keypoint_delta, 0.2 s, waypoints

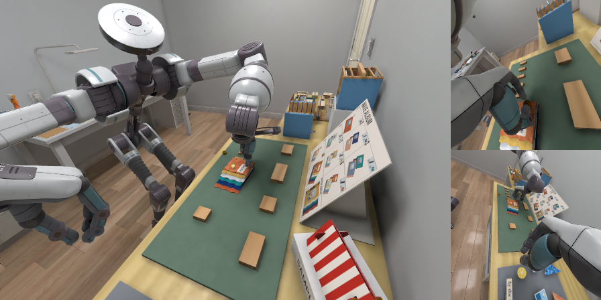R -275 282 219, -1 100 0, 84 1 55, 4, tips 22 46 153, 29 71 155, 6 70 154. L 54 456 639, 0 100 0, -2 0 -100, 7, tips 24 -38 133, 28 -76 135, 9 -55 78. Camera 506, -4 53 85, 100 7 0

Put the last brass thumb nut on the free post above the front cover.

R500500500505500503497500498t500500500i500500500m500500500 L500489500504500492496500509t500507500i499492500m500501507
